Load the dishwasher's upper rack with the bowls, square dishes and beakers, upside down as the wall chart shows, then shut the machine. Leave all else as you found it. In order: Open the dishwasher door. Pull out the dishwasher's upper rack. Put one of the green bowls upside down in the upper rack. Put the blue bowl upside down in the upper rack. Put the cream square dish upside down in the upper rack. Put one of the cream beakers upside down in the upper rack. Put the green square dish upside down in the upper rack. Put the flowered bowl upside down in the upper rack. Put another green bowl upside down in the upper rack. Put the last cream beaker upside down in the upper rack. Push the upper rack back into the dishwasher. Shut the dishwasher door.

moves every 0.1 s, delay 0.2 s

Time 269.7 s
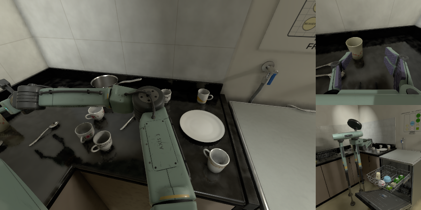C539 R342584355415539535537500593086e487565330 E532539

R472499488
R482500493500498501500
R491499497
hold
hold
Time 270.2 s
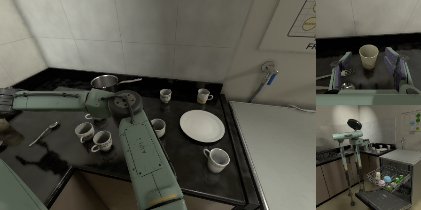C539 R331584349412537530532500595086e475566326 E532539

hold
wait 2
R499506501
R496513502
R492523504
R488530505
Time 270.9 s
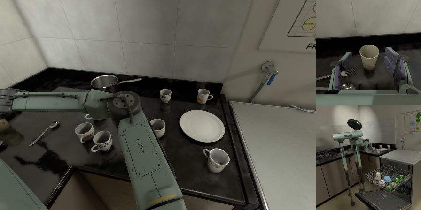C539 R330587350412537530533500594086e474567326 E532539

R486536505
R484536506
R482531506
R482522507
R484512506500500500500
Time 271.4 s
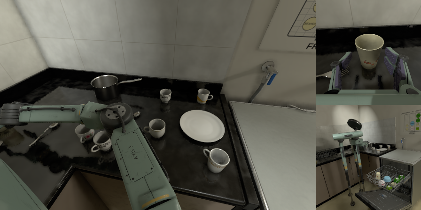C539 R323603353412537530532500595086e466577323 E532539

R486506505500500500477
R490502503
R495501502
hold
hold
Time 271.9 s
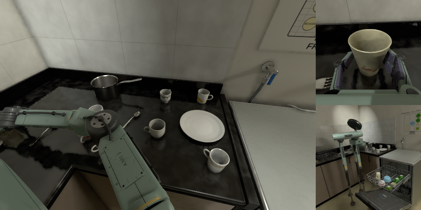C539 R316607356412537530532500595067e459579319 E532539

R499500500
hold
R500500500500500500496
hold
R500499500
R500498500
R500492500
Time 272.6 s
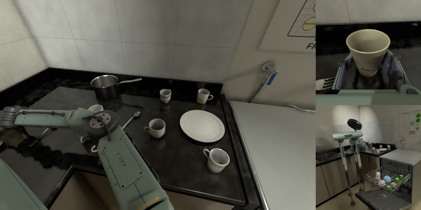C539 R316607356412537530532500595066e458579319 E532539

R500485500
R500478499
R500475499e501482499
R500478500
R500484500
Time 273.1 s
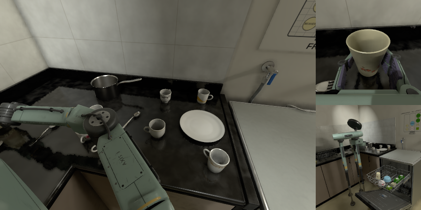C539 R316600355412537530532500595066e459574318 E532539

R500493500
hold
hold
R506499504500501500500
R514498508500502500500
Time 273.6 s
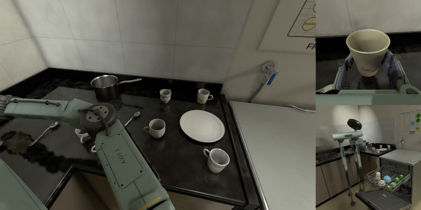C539 R316595355412537530532500595066e459571318 E532539

R526497514500504500500
R536497518500505500500
R544496522500506500500
R549496523500507500500
R552495523500507500500
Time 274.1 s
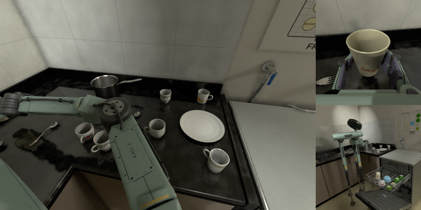C539 R334593364415537538541500591066e473570326 E532539

R553495523500508500500
R553495522500508499500
R553495520500508499500
R555495520499508500500
R555495519499509500500
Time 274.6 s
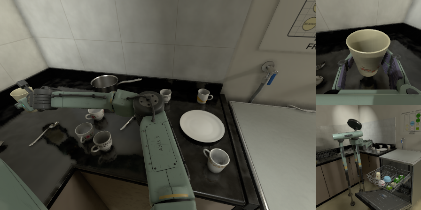C539 R359591374421537549552499585066e497569332 E532539

R555495518500509500500
R556495517500509499500
R556495517500509500500
R556494516500510500500
R555495515500510499500
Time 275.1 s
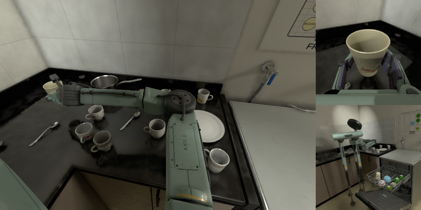C539 R391587384431537562567500575066e520569332 E532539

R556494515500510499500
R556494514500510500500
R556494513500510500500e537493486
R556494512499511500500
R557494511499511500500
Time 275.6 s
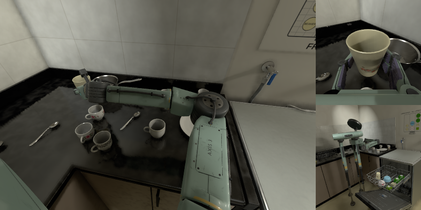C539 R420584391443537574579500561066e541567326 E532539

R552495510500510499500
R545495508500508499500
R533496505500507500500
R521497503500505500500
R510499502
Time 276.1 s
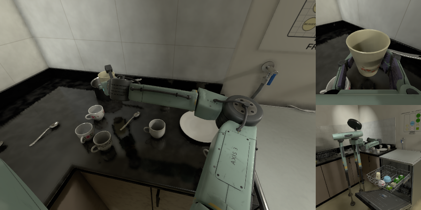C539 R442582395454537581587500549066e556565318 E532539

hold
hold
R500500500
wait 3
R500500499
hold
hold
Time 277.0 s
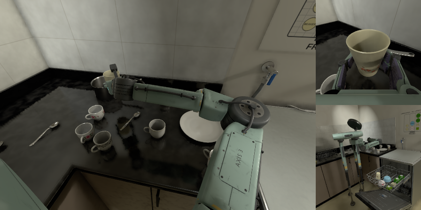C539 R445582395456537582588500547066e558565317 E532539

hold
B497499495
B490495483
B480491466
B471487450
B466486440
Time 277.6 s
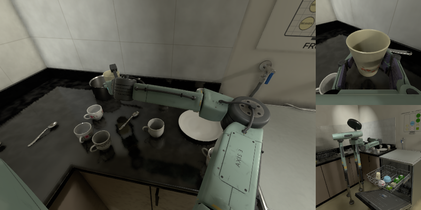C539 R445582395456538582588500547066e560564313 E532539

B465485438
B467486442
R500500500 B472488452
B481492467
B492497485
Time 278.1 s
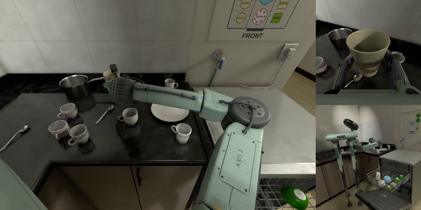C539 R445581395456537582588500548066e560565314 E532539

B496496488
B490491476
B481484459
B474478444
B471476438
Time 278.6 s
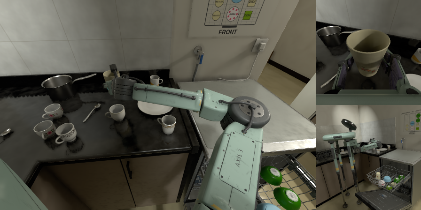C539 R445582395456538582588500547066e561564313 E532539

B470476437
B473479444
B479483455
B486488470
B494494486
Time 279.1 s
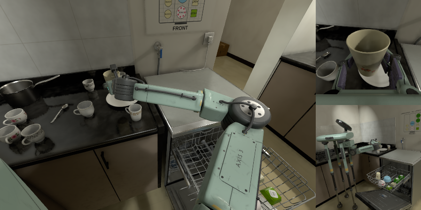C539 R445581395456537582588500548066e560565315 E532539

B496494487
B492487474
B485478456
B480471443
B478468438
